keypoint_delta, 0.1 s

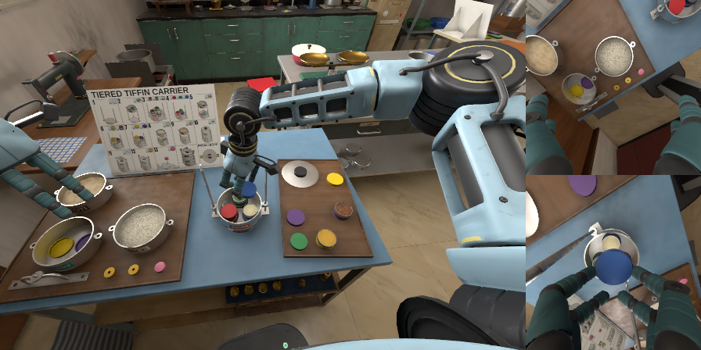R -60 415 340, -13 99 6, -44 0 -90, 43, tips 19 -29 131, 19 31 131, -19 13 127, -19 -14 127. L -379 288 224, 0 100 0, 88 0 -47, 112, tips 19 86 119, 19 -87 118, -19 -85 119, -19 86 119. Base. Head -15 48. Camera 581, 0 75 67, 100 0 0

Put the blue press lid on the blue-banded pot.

R501559499492499487504499513t500511498i500483496m500499500r500501500 L500500500t500501499i500500500m500499499r500501499 B500500500
